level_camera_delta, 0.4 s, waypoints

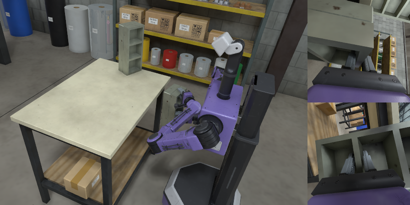R 239 1032 1347, -100 2 4, -2 -100 1, 28. L 246 843 1364, -35 5 93, -4 -100 4, 22. Camera 1366, 5 57 82, 100 -8 0

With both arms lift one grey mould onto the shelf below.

R498600498501500503490 L504596497504501504478
